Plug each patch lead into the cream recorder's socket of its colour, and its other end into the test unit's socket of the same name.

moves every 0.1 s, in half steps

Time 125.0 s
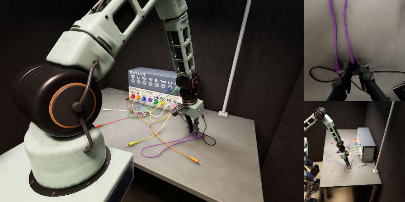C523 R552604411526594523434499576013e501464363

hold
hold
hold
hold
hold
hold
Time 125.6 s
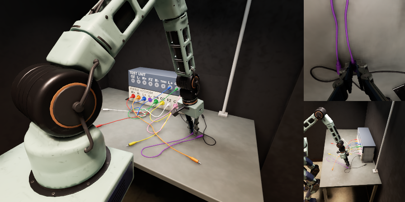C523 R552604411526594523434500575011e501464363

R498484502
R492458506
R483430513
R471418512
R444422504500496500500
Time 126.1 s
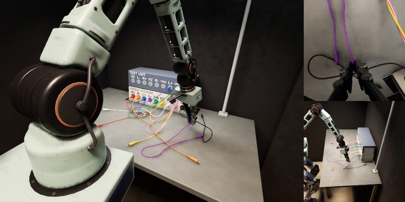C523 R547589413526594522434500575011e492456359

R418442492500490500500
R400462481500488500500
R388476479500488502500
R385482484500486502500
R384482496500486500500
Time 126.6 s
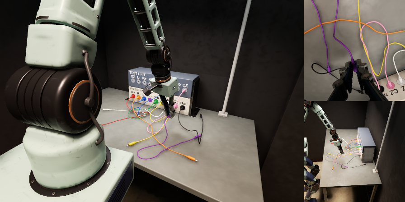C523 R517580409523594526425500567011e474444349

R385484519498484500500
R392486541498484502500
R401490564500486502500
R412490581500486502500
R425494594500486500500
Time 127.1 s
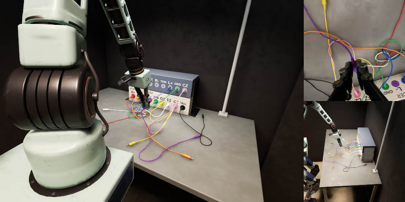C523 R490576424519594528417501556011e459443349

R436498602500488500500
R449502607502488500500
R467508611502490500500
R490518615502492500500
R511528613
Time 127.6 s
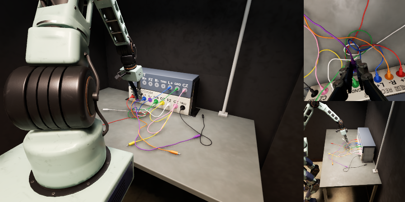C523 R481579454517594529413501548011e455454367

R532534604
R540538593
R539544574
R529546552
R521540533
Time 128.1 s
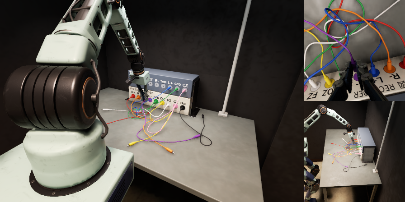C523 R489591475517594529413500548011e461472384

R516532522
R510518510
hold
hold
hold
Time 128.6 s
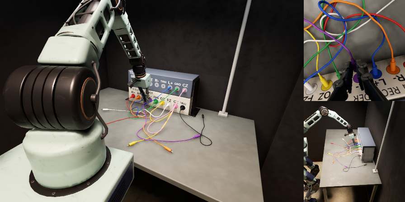C523 R490594477517594530413500548011e463476387

hold
hold
hold
hold
hold
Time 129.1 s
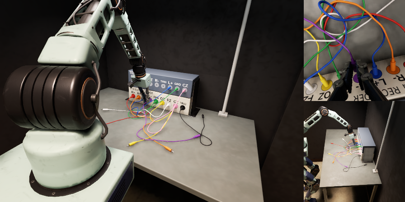C523 R491594477517594530413500548011e463476387

hold
hold
R504500509500498500500
R506500518
R508502518
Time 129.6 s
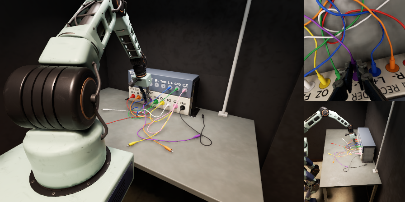C523 R491594479517594530412500548011e464477387

R509502514
R509500514
R509498516502500500500
R510498521504500499500
R513496525
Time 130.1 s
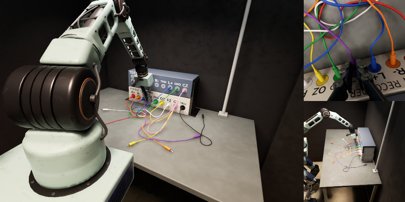C523 R493594482516594530412500548011e465481389

R512494527505500497500
R514494530507500497500
hold
hold
R507496516507498497500
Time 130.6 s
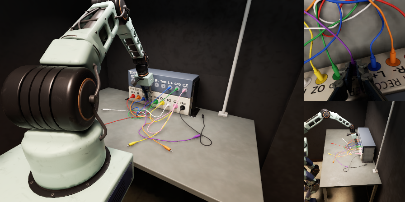C523 R494594483516594529412500548011e466482390

R504498509504498499500
R501498504
R498500500502500498500
hold
hold
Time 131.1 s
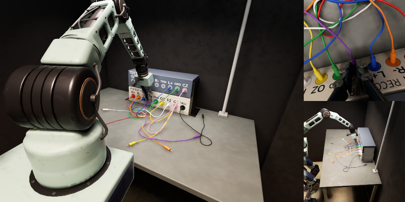C523 R494594483517594530412500548011e465481390

hold
hold
R498500500
R496500499
hold
hold
R496500499500500502515
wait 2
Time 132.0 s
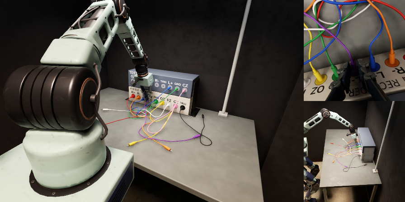C523 R493594483516594530412500548024e465481389

hold
hold
hold
R498488498
R496470491
R486454489500490500500
